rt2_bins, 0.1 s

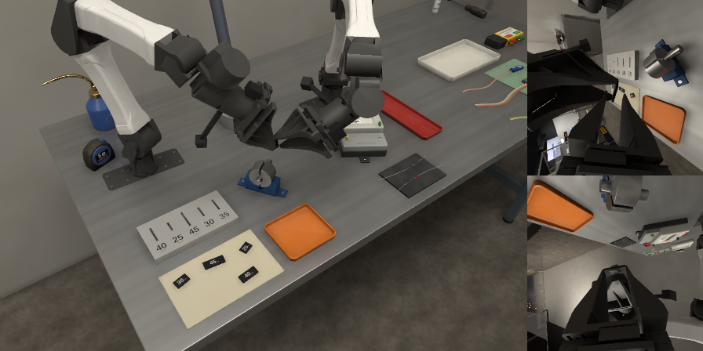R 306 -80 174, 34 73 -59, -91 42 -1, 34. L 317 -57 176, -17 -83 -53, 22 49 -84, 26. Camera 870 -440 731, -61 37 -70, 52 85 1

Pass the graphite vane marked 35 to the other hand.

0 128 128 128 128 128 128 150 128 128 128 127 129 128 255
